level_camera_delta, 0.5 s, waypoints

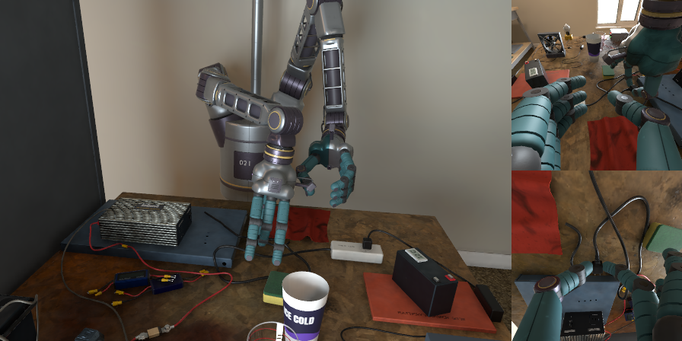R 36 598 1003, -15 99 -8, -2 -8 -100, 19, tips 0 -23 232, 37 147 220, 0 24 235, -37 151 217. L 222 489 1091, -25 41 -88, -96 0 28, 47, tips 0 40 232, 37 -36 234, 0 -36 235, -37 -36 234. Camera 666, 1 37 93, 100 -2 0

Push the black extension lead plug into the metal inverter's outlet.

R399487505502514510485t500528487i500480511m500455477r500479512 L378516540500529501477t500480495i500510498m500511498r500510498
